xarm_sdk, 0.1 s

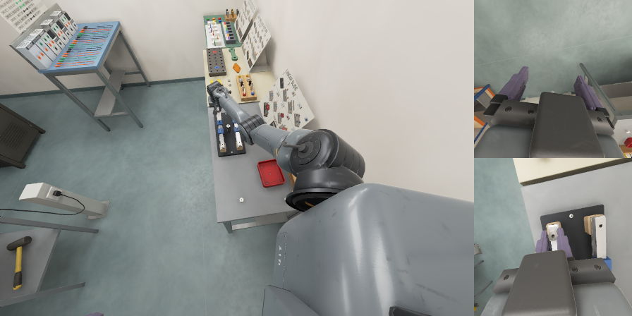R 466 -800 946, 12 -32 -94, -93 -36 0, 19. L 580 275 968, 0 0 -100, 0 -100 0, 94. Base. Head -77 60. Camera 175 -65 1673, 11 -49 -87, -98 -22 0
right.set_servo_cartesian([465.9, -799.6, 945.5, -179.9, -19.9, -68.9])
right.set_gripper_position(168)
left.set_servo_cartesian([579.6, 274.6, 968.4, 180.0, 0.0, 0.0])
left.set_gripper_position(850)
base.move(0.0, 0.0, 0.0)
head.move(-77.4, 60.2)

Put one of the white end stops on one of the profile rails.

right.set_servo_cartesian([465.9, -799.6, 942.5, -180.0, -19.9, -68.8])
right.set_gripper_position(3)
left.set_servo_cartesian([579.2, 275.0, 968.7, 180.0, 0.0, 0.0])
base.move(0.1, 0.1, 0.0)
head.move(-77.3, 60.2)
